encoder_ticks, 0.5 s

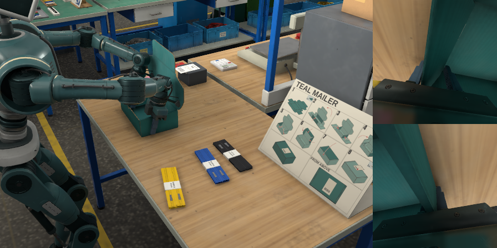R joints 86 23 -110 77 104 -79 49, 463 -117 19, -26 -2 -96, 4 -100 0, 9. L joints 77 27 -93 80 96 -90 55, 446 119 35, -33 -3 -95, 5 -100 1, 47. Torso joints 428. Base. Camera 83 -1348 849, 34 78 -53, 91 -41 -1
3030,2305,799,2925,3228,1153,2603,9,2926,2355,990,2958,3145,1027,2678,47,428,0,0,2048

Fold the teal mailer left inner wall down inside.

3005,2281,799,2863,3266,1116,2564,0,2921,2360,991,2951,3147,1027,2665,39,427,0,0,2048
